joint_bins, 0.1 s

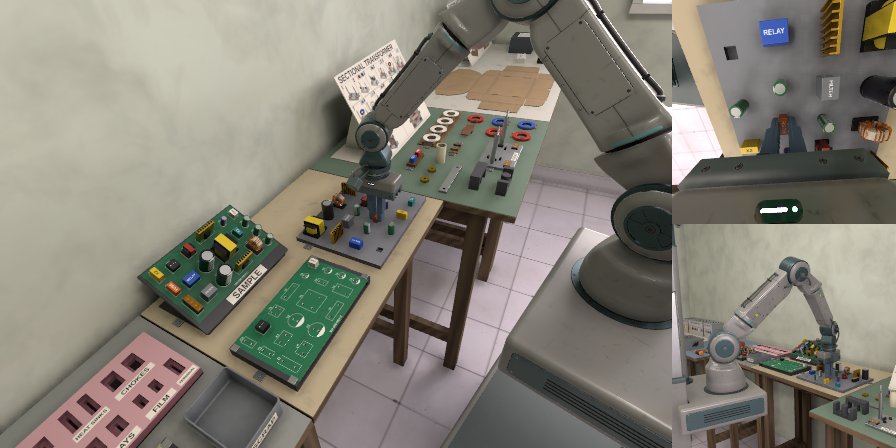R joints 14 42 24 105 -26 39 -77, 563 38 828, 0 0 -100, 98 21 0, 11. Torso joints 492. Base. Camera 99 608 1398, 57 -53 -63, -73 -68 -9

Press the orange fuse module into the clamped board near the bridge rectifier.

128 128 128 128 128 128 128 0 128 128 128 128
